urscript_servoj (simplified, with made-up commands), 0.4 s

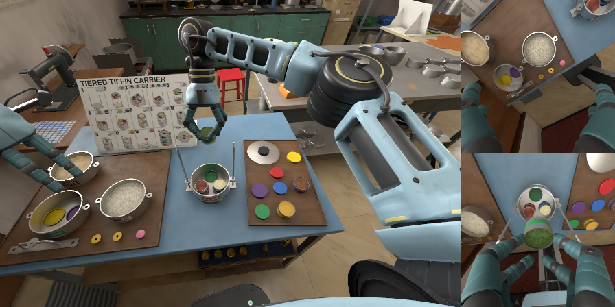R joints 104 12 -97 57 -58 103 -27, 501 -48 254, -32 9 -94, -27 -96 0, 38, tips 19 -26 131, 19 28 131, -19 13 127, -19 -14 128. L joints 104 63 -82 104 -78 109 -89, 443 291 293, 0 0 -100, -68 -73 0, 112, tips 19 86 119, 19 -87 118, -19 -85 119, -19 86 119. Torso joints 664. Base. Head -15 48. Camera 130 -18 582, 64 -17 -75, -26 -97 0
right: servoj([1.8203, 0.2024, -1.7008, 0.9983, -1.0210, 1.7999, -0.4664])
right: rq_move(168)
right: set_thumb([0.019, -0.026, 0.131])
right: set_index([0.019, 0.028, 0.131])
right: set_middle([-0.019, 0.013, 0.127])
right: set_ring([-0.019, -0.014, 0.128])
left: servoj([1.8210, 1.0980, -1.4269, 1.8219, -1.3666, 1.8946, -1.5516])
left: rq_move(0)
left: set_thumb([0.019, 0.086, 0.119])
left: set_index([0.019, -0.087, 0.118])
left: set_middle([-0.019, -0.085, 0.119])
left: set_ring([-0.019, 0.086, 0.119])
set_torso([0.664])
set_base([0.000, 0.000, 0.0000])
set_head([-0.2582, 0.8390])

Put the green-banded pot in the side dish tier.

right: servoj([1.6376, 0.1603, -1.8126, 0.9826, -1.1120, 1.6023, -0.5949])
right: rq_move(201)
right: set_thumb([0.019, -0.017, 0.128])
right: set_index([0.019, 0.012, 0.127])
left: servoj([1.8219, 1.0976, -1.4261, 1.8208, -1.3650, 1.8957, -1.5518])
left: set_thumb([0.019, 0.087, 0.118])
left: set_index([0.019, -0.086, 0.119])
left: set_middle([-0.019, -0.086, 0.118])
left: set_ring([-0.019, 0.087, 0.118])
set_base([0.000, 0.000, 0.0001])
